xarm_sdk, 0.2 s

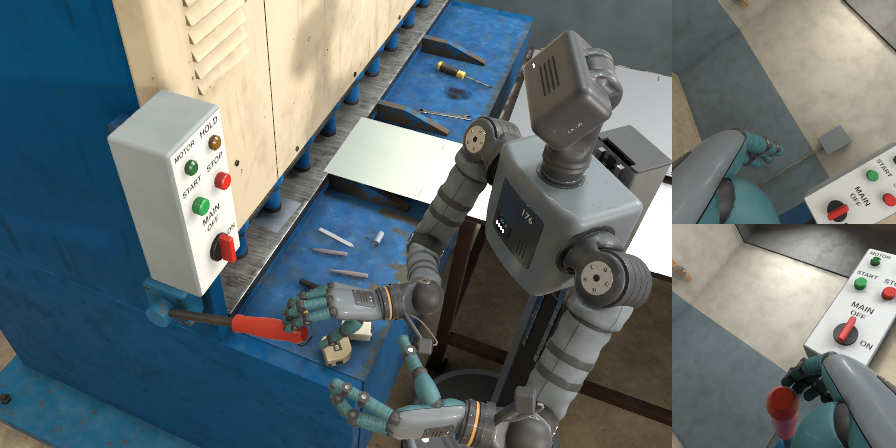R 517 11 269, 78 -13 -62, 61 -11 79, 81, tips 15 -1 125, 21 94 125, 4 95 125, -13 94 122, -27 95 107. L 487 208 453, 29 -95 10, -96 -29 1, 96, tips 15 12 123, 21 -106 124, 4 -106 125, -13 -107 122, -28 -104 102. Camera 701 614 1200, -25 -65 -72, -93 36 1
right.set_servo_cartesian([517.4, 10.6, 269.3, 128.0, -0.1, 80.3])
right.set_gripper_position(715)
right.move_thumb(14.6, -1.3, 124.6)
right.move_index(20.7, 94.4, 125.5)
right.move_middle(4.0, 94.6, 125.1)
right.move_ring(-12.9, 94.5, 121.7)
right.move_little(-27.2, 94.7, 107.1)
left.set_servo_cartesian([487.4, 207.6, 453.4, 4.0, -84.0, 102.7])
left.set_gripper_position(850)
left.move_thumb(15.0, 11.9, 123.1)
left.move_index(21.1, -105.6, 124.2)
left.move_middle(4.0, -106.2, 125.3)
left.move_ring(-12.6, -106.9, 121.5)
left.move_little(-28.2, -104.4, 102.2)

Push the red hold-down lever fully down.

right.set_servo_cartesian([517.3, 9.7, 269.5, 128.0, -0.1, 80.3])
right.set_gripper_position(713)
right.move_thumb(14.6, -1.2, 124.6)
right.move_index(20.7, 94.6, 125.4)
right.move_ring(-12.8, 94.7, 121.7)
right.move_little(-27.4, 96.2, 106.9)
left.set_servo_cartesian([487.5, 207.7, 453.5, 3.2, -84.1, 103.5])
